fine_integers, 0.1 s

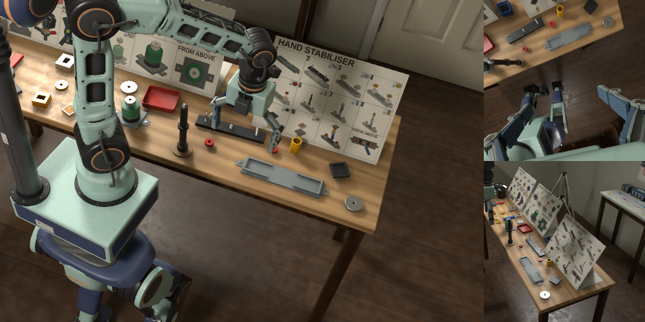R 252 -248 347, 0 0 -100, 0 -100 0, 138. Base. Camera -652 -553 1425, 60 20 -77, 43 -90 11
25241,-24830,34664,31411,3,-30,13800,0,0,0

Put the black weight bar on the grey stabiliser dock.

25252,-24806,34674,31413,6,2,13800,2168,-2294,643
